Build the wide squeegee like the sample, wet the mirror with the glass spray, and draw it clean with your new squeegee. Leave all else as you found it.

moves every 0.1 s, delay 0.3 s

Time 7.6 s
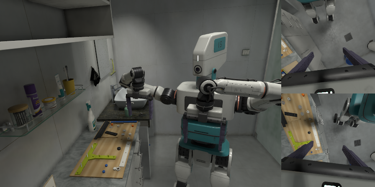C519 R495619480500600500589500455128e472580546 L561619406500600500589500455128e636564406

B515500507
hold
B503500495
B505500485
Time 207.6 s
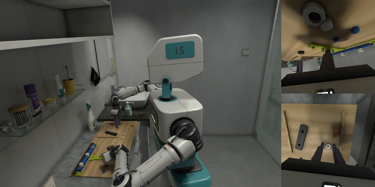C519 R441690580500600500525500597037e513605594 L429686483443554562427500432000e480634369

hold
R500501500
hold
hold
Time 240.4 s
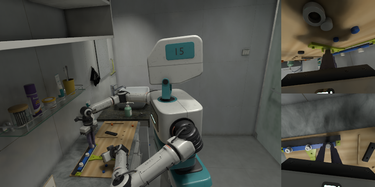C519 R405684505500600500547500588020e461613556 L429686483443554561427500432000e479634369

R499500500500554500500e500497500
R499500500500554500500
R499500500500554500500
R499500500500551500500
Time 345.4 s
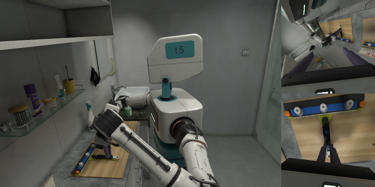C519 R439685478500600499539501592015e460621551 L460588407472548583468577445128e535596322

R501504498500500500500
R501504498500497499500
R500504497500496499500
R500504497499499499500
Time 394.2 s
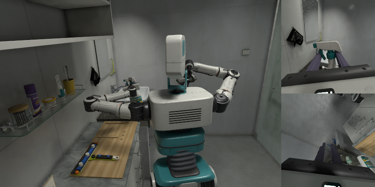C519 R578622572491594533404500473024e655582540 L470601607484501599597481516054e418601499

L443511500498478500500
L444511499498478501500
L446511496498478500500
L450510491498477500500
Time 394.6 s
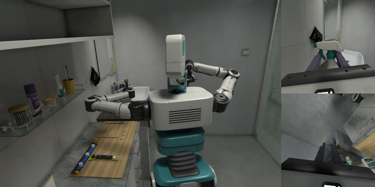C519 R578622572491594533404500473024e655582540 L445607609452503588587485548054e419602501

L456509484498476500500
L462509478498475501500e509500517
L467508473498474501500
L471506471498475501500
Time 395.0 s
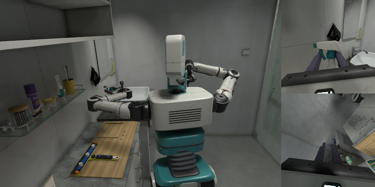C519 R578622572491594533404500473024e655582540 L420612608425504566566488575054e422604506

L481505477499482500500
L489502485500489500500
L493501490500492499500
L494500491500493500500
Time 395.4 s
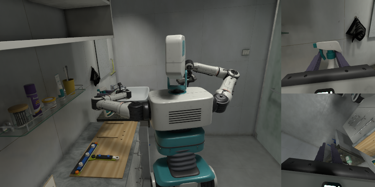C519 R578622572491594533404500473024e655582540 L406616599407503538537493592054e426605513

L496502493500494500500e504496506
Re499499500 L498505497499495499500e508476510
L494502492500493500500e512457512
L484499480500486501500e515461513
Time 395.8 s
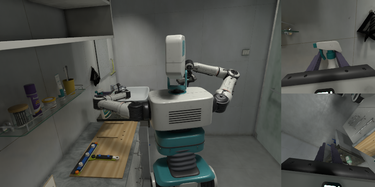C519 R578622572491594533404500473024e655582540 L400618592402502519519494598054e428606515

L476501471499479501500e518472514
L478503472499479500500e519482516
L484503478499483500500e514492512
L491501486500489500500e510498510
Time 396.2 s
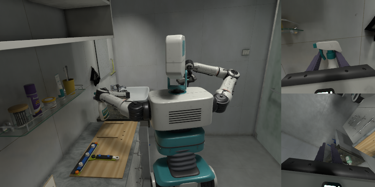C519 R578622572491594533404500473024e655582540 L398620589401501510510495599054e433593520

L496500493500494500500
L499499497
hold
L501498499501500500500
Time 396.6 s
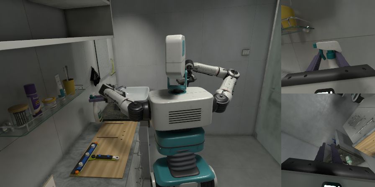C519 R578622572491594533404500473024e655582540 L388622578402499480480498598054e439589526

L501498500
hold
L499500500
L496501499500499500500
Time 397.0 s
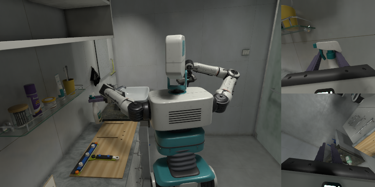C519 R578622572491594533404500473024e655582540 L388622577402500478478498598054e440589526

L489506497500498500500
L482512495500498500500
L479517494501497500500
L479519494501497500500e496520500
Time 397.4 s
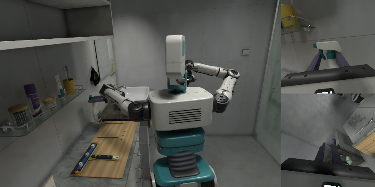C519 R578622572491594533404500473024e655582540 L387623577403499477477498597054e440590526

L486519496500498499500
L493518497
L498512499
L500507500
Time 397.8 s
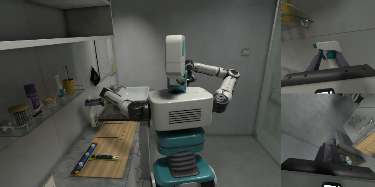C519 R578622572491594533404500473024e655582540 L378630575404499473473497596054e439596527

hold
hold
hold
L501498499
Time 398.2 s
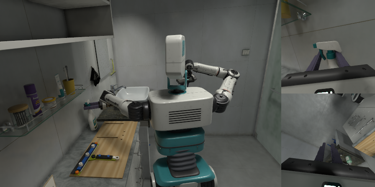C519 R578622572491594533404500473024e655582540 L376636575404499473473498596054e439601527

L500500499
L500501499
L501502499
L501503500
L501503500
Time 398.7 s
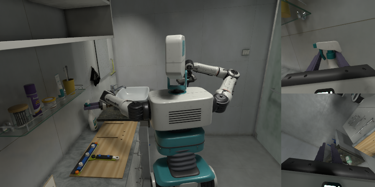C519 R578622572491594533404500473024e655582540 L376637575404500473473498596054e439601527

L501503500
L501506499
L500508499
L499501500500500500500
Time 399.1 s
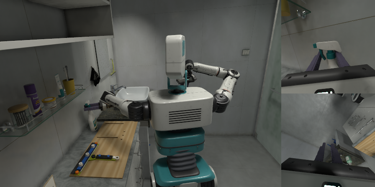C519 R578622572491594533404500473024e655582540 L376638575404499472472498596054e439602527

L499501501500500499500
hold
hold
hold
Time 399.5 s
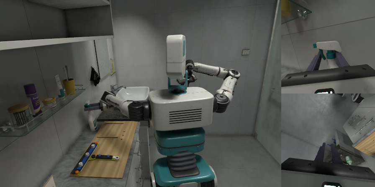C519 R578622572491594533404500473024e655582540 L376638574404499472472497596054e439603528

hold
L500501500500500499510
L500501500500500499506
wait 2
L500499500501500500505
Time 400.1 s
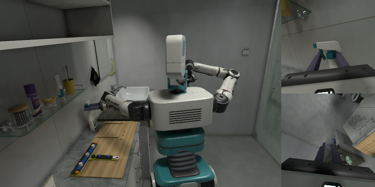C519 R578622572491594533404500473024e655582540 L376638575404499472472498596054e439603528

hold
hold
hold
hold
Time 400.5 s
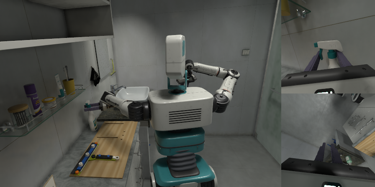C519 R578622572491594533404500473024e655582540 L376639575404500472472498596063e439603528

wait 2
L500499500
L500500501501501500509
L499503501500502500500
L499505500500503500526
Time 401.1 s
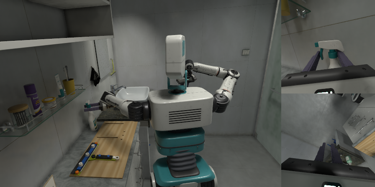C519 R578622572491594533404500473024e655582540 L376639575404500472472498596069e439603528

L498508500499503499500
L498508501499503499500
L498507500499503500500
L499504500
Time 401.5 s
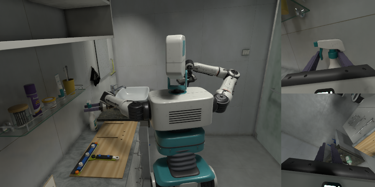C519 R578622572491594533404500473024e655582540 L376640575403500476476499597076e439603527

hold
hold
hold
hold
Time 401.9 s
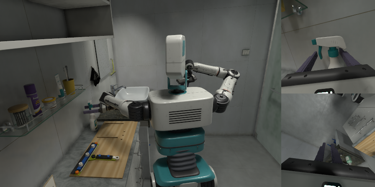C519 R578622572491594533404500473024e655582540 L375643575402499479479500598095e437603526

hold
hold
hold
hold
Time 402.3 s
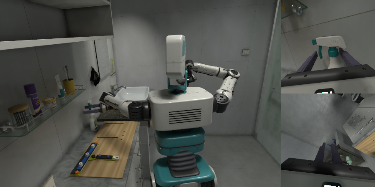C519 R578622572491594533404500473024e655582540 L375643575402500479479500598095e437604526

hold
hold
L500501500
hold
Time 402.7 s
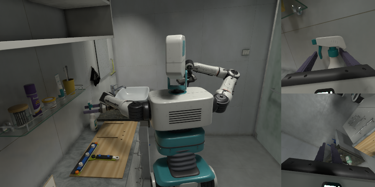C519 R578622572491594533404500473024e655582540 L375643575402500479479500598095e437604526

L500500500
hold
hold
hold
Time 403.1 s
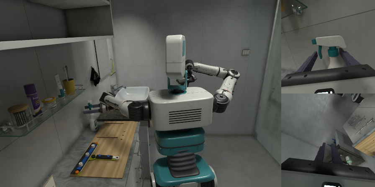C519 R578622572491594533404500473024e655582540 L375643575402500479479500598095e438604526

hold
L503500501
L507500503
L515500506
L522500507
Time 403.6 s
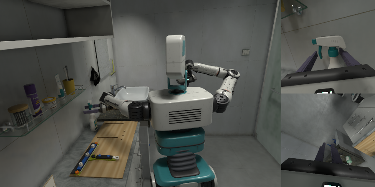C519 R578622572491594533404500473024e655582540 L375643575402500479479500598095e437604526

L527500508500501499500
L530500509
L533500509
L534501508e518499515
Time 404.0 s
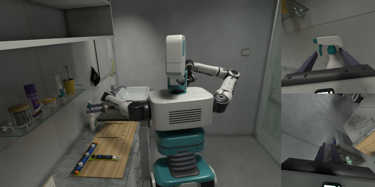C519 R578622572491594533404500473024e655582540 L381643577402500479479500598095e440604528

Re499499500 L526500506e518495513
L515499503e513495510
L507499500e506493503
L505497498500502498500e499488499
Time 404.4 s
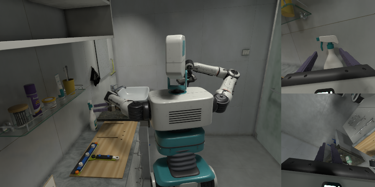C519 R578622572491594533404500473024e655582540 L395643581402500480480500598095e446604532

L510493497499506495500e491478492
L515488493497510491500e484467485
L522484489496514487500e477461475
L528480486496517485500e473461466
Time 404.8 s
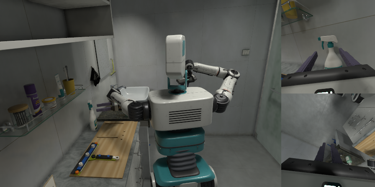C519 R578622572491594533404500473024e655582540 L400643581402501481481500598095e449600534

L532478485496519484500e473465461
L534477484495519483500
L537477483495518484500
L540478481496517485500
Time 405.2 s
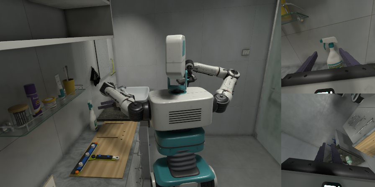C519 R578622572491594533404500473024e655582540 L408637578401515498499506600095e439584524

L543479481496515486500
L545479480496514487500
L546479479496514488500e499481478
L546480479496514488500e502476477
